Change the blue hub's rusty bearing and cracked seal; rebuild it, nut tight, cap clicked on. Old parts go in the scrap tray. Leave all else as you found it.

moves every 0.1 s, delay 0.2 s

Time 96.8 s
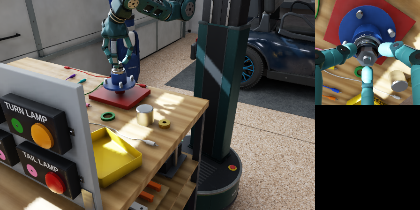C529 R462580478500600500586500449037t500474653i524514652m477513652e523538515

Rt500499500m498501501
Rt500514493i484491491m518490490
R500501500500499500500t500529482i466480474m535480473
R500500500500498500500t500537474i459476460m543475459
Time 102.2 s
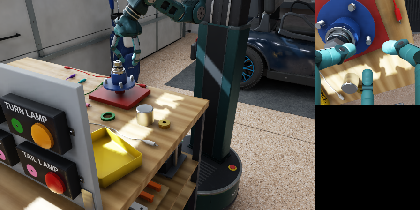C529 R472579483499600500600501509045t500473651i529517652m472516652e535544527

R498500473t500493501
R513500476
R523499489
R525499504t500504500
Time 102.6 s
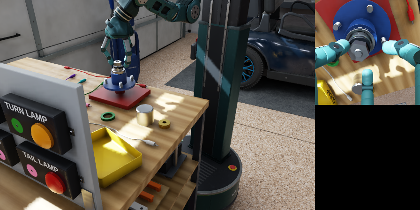C529 R466579476499600500600501508053t500462653i529517652m472516652e530542522

R517500518t500506499
R506500528t500508499
R491501530t500504499
R478500518
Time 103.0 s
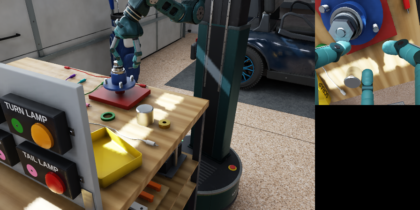C529 R475579476499600499599501510048t500469652i529517652m472516652e534543524

R475501500t500495501
R479500484t500493502
R493500474t500492502
R508500472t500495502
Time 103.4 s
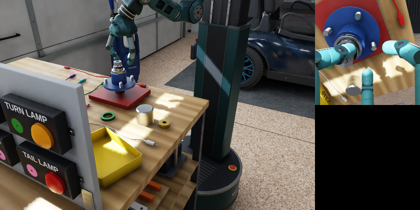C529 R467579483500600500600500508046t500471651i529517652m472516652e533543526

R521500484
R526499499t500503500
R519499515t500504499
R509500525t500507498
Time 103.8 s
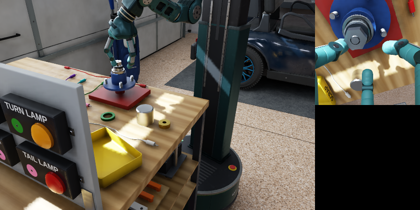C529 R471579474499600500600501509053t500461654i529517652m472516652e531542522

R494501529
R481500521
R475500505
R476500488t500494502
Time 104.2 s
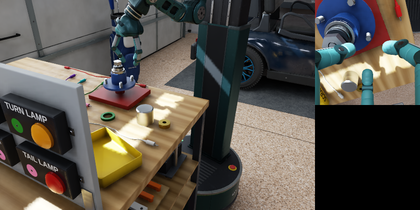C529 R473578482499600500600501509046t500472651i529517652m472516652e535544527

R488500476t500492502
R502500471t500493502
R517500480
R525499493t500503500
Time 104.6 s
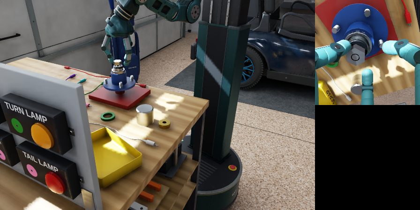C529 R466578478500600500600500508052t500463653i529517652m472516652e530542523

R522499511t500504499
R513499523t500506498
R498500528t500506498
R485500526
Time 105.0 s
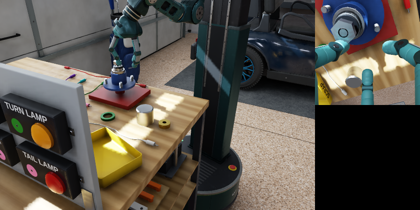C529 R475578475499600499600501510051t500465653i529517652m472516652e533543523

R478500519t500497501
R479501511
R481501498
R483500488
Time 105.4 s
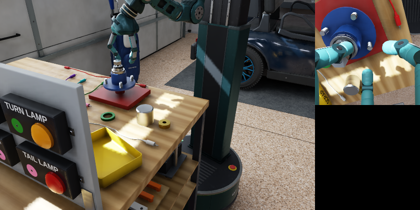C529 R469578486500600500600500509049t500468652i529517652m472516652e534543527

R487499482
R491499481
R495499487
hold
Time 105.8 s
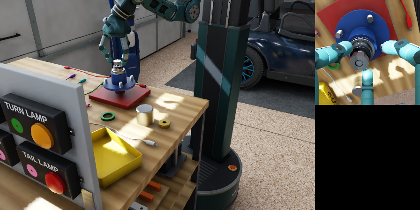C529 R463578480500600500600500508049t500467652i529517652m472516652e529542523

hold
R501500500
Rt500502500i498499500m502499500
R500501500500498500500t500504500i496498500m504498500
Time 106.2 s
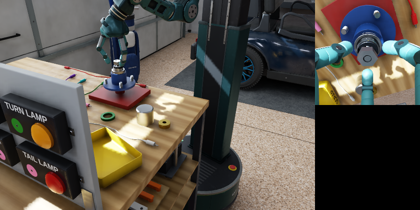C529 R462578478499600500600501508049t500467652i529517652m472516652e527541521

R500502500500497499500t500506500i494497500m506497500
Rt500511500i490495500m509495500
R499499500500499500500t500511500i490494500m510494500
Rt500501500i497499499m503498499
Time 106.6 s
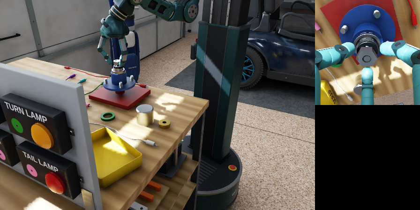C529 R462578478500600500599500511039t500473652i524514652m476514653e527541521

Rt500507497i490494495m511494495
Rt500514493i482490490m519489489
Rt500519491i478487487m523487486
hold
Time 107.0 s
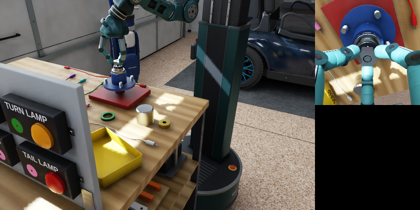C529 R462578478500600500599500512023t500480651i517510651m483510651e527541521

Rt500517492
R500499500t500516492
R500498500
R500496500
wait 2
